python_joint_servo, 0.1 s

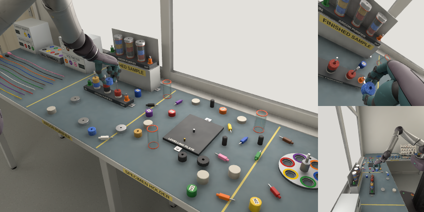R joints 25 57 50 109 63 -41 -78, 565 114 140, 0 0 -100, 100 -1 0, 22, tips 15 27 124, 24 64 126, 7 65 125, -10 42 56, -22 41 51. Torso joints 784. Base. Camera 103 -806 665, 51 66 -55, 78 -63 -4
arm.servo_j([0.430, 0.998, 0.873, 1.907, 1.102, -0.716, -1.353])
arm.gripper.move(0.022)
arm.move_thumb(0.015, 0.027, 0.124)
arm.move_index(0.024, 0.064, 0.126)
arm.move_middle(0.007, 0.065, 0.125)
arm.move_ring(-0.010, 0.042, 0.056)
arm.move_little(-0.022, 0.041, 0.051)
torso.move(0.784)
base.move(0.000, 0.000, 0.000)

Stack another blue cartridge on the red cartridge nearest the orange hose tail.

arm.servo_j([0.341, 1.035, 0.870, 1.723, 1.259, -0.665, -1.583])
arm.gripper.move(0.008)
arm.move_thumb(0.016, 0.042, 0.121)
arm.move_index(0.023, 0.056, 0.123)
arm.move_middle(0.006, 0.060, 0.124)
arm.move_ring(-0.010, 0.041, 0.056)
arm.move_little(-0.021, 0.041, 0.052)
